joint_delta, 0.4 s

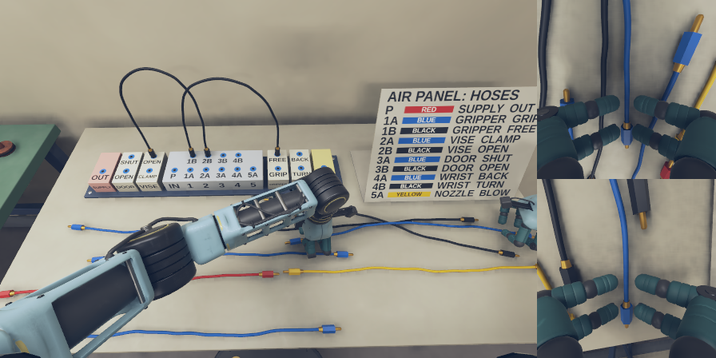R joints 42 67 -61 47 89 -66 -10, 413 -617 8, 0 1 -100, 97 -25 0, 15, tips 19 -16 109, 19 16 109, -19 16 109, -19 -17 109. L joints 42 -9 -71 66 36 -90 77, 395 -108 8, 0 0 -100, -98 -18 0, 13, tips 19 14 109, 19 -14 109, -19 -14 109, -19 14 109. Torso joints 754. Base. Head 0 54. Camera 126 -3 644, 58 0 -81, 0 -100 0

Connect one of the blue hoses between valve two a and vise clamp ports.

R499459501438496516472500t500500500i500500500m500500500r500500500 L490492494463491533490499t500500499i500500499m500500500r500500500 B500500500
